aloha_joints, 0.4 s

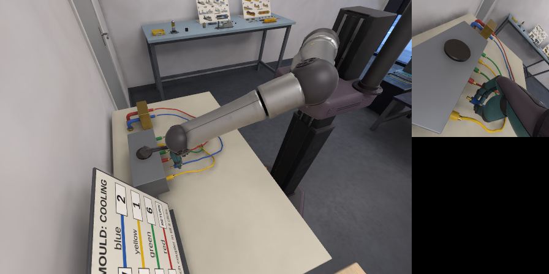R joints -42 85 -57 66 36 62 93, 622 56 58, -2 12 -99, -7 -99 -12, 7, tips 15 36 124, 25 59 126, 6 58 125, -11 43 56, -22 42 51. Torso joints 870. Base. Camera 673 516 648, -24 -67 -70, -94 35 -1
[-0.735, 1.476, -0.996, 1.146, 0.622, 1.077, 1.620, 0.07, 0.015, 0.036, 0.124, 0.025, 0.059, 0.126, 0.006, 0.058, 0.125, -0.011, 0.043, 0.056, -0.022, 0.042, 0.051, 0.870, 0.000, 0.000, 0.000]

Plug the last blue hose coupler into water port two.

[-0.673, 1.505, -1.001, 1.018, 0.609, 1.130, 1.647, 0.00, 0.017, 0.055, 0.117, 0.022, 0.048, 0.122, 0.006, 0.047, 0.120, -0.010, 0.043, 0.056, -0.022, 0.042, 0.051, 0.870, 0.000, 0.000, 0.000]
